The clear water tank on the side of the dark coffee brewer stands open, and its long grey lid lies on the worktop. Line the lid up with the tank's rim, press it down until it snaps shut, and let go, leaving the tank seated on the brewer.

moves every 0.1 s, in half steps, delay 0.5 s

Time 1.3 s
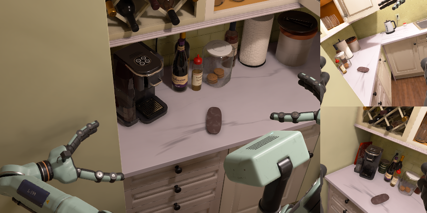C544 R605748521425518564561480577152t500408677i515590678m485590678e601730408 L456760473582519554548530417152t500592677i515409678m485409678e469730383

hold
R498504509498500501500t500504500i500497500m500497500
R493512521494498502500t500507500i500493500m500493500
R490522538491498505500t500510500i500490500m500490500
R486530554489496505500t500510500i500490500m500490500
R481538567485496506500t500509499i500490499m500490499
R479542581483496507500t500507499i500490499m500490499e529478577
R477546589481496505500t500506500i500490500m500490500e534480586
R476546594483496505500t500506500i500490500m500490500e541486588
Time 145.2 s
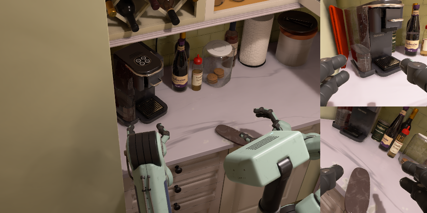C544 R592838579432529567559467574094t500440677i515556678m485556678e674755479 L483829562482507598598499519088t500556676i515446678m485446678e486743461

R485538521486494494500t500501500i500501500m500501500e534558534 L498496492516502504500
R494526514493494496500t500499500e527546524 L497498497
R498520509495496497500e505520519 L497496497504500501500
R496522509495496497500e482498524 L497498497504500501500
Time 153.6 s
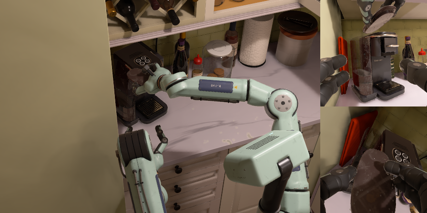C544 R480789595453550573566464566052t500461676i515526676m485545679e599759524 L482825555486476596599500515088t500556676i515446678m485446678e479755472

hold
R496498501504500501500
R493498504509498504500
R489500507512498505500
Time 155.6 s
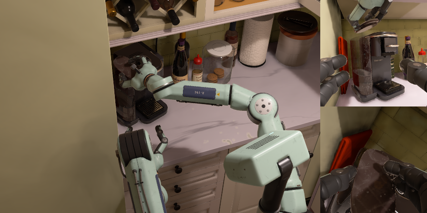C544 R464789611450532580567455560052t500461676i515526676m485545679e583771530 L482825555486476596599500515088t500556676i515446678m485446678e479754472

R487500514
hold
hold
hold
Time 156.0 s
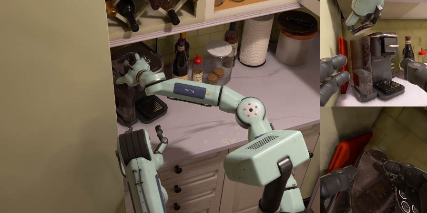C544 R457791618450532581566454559052t500461676i515526676m485545679e573777530 L482825555486476596599500515088t500556676i515446678m485446678e479754472

hold
R496508501502498499500
R496516501502496499500e505514509
R496520501
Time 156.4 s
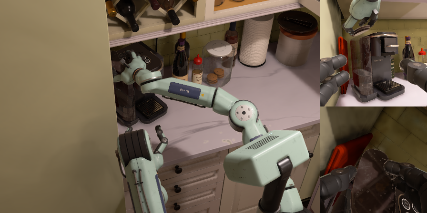C544 R455791621450532581566453559052t500461676i515526676m485545679e571778529 L482825555486476596599500515088t500556676i515446678m485446678e479754472

R500518500502498499500
R499512498
R499510498
R500508500
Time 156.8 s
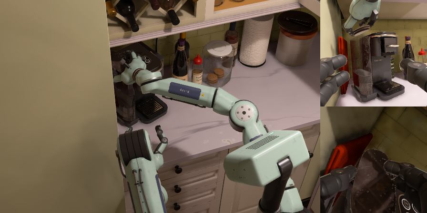C544 R455792621450531581565453559052t500461676i515526676m485545679e571779530 L482825555486476596599500515088t500556676i515446678m485446678e479755472

hold
hold
R500498500
hold
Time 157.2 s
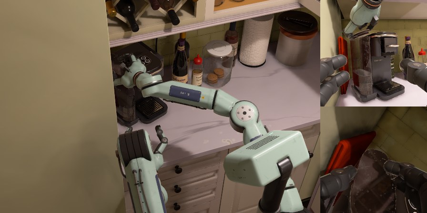C544 R454795621449530580565452560052t500461676i515526676m485545679e572781531 L482825555486476596599500515088t500556676i515446678m485446678e479754472

hold
hold
Rt500511498m500482497
Rt500504499m500493499
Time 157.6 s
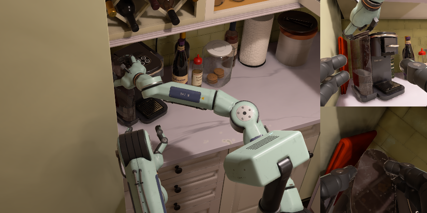C544 R454796621449530580565452560052t500461676i515526676m485545679e572781531 L482825555486476596599500515088t500556676i515446678m485446678e479755472

Rt500499500m500501500
Ri500501500
Ri500502500
Rt500499500i500502500m500501500
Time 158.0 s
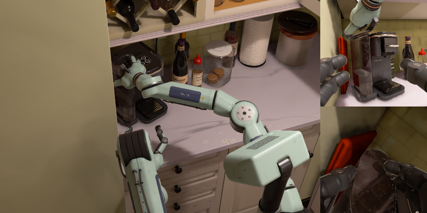C544 R454796621449531580565452560052t500461676i515526676m485545679e572781531 L482825555486476596599500515088t500556676i515446678m485446678e479755472

Rt500498500i500503500m500502500
Rt500493500i500509501m500506500
Rt500491500i500517502m500508500
Rt500493500i500517502m500505499
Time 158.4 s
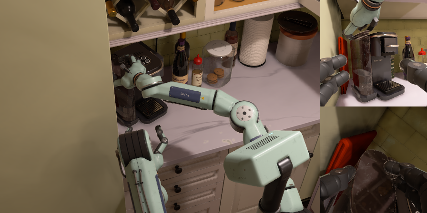C544 R454796621449531580565452560055t500459676i515526676m485547679e572781531 L482825555486476596599500515088t500556676i515446678m485446678e479755472

Rt500497500i500513501m500501499
hold
Rm500498500
Rm500498500
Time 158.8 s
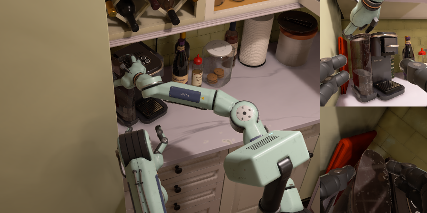C544 R454796621449530580565452560065t500454676i515533676m485551679e572781531 L482825555486476596599500515088t500556676i515446678m485446678e479755472

Rm500497500
Rm500497500
hold
R500498500m500498500
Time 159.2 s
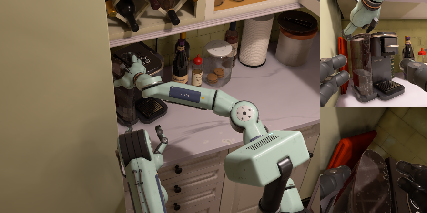C544 R454796621449530580565452560078t500450676i515548678m485553678e572781531 L482825555486476596599500515088t500556676i515446678m485446678e479755472

R500486500
R500470500
R502456501498500501500
R507454504496502499500
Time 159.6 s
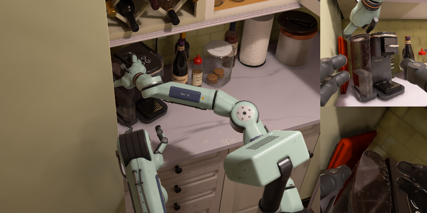C544 R454796621449530580565452560077t500450676i515548678m485550678e572781531 L482825555486476596599500515088t500556676i515446678m485446678e479755472

R519466516491502498500
R530484525487502497500
R538496531482504497500
R538500531482504497500
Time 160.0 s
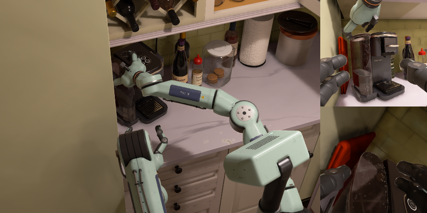C544 R454792621449531580564452560076t500450676i515548678m485549678e571779530 L482825555486476596599500515088t500556676i515446678m485446678e479755472

R528502526487502499500
R520506519
R512506513498500501500
R504502505
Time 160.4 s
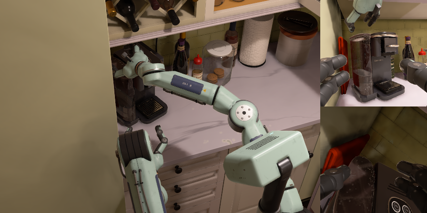C544 R459786625450537578565456562076t500450676i515548678m485549678e570778529 L482825555486476596599500515088t500556676i515446678m485446678e479755472

hold
hold
R497504505502500501500
R494510508505500505500
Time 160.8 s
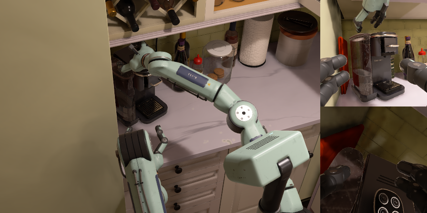C544 R465787630452544576565460564076t500450676i515548678m485549678e570780530 L482825555486476596599500515088t500556676i515446678m485446678e479755472

R492516508505498505500
R493516506505498503500
R497516503
R498514501
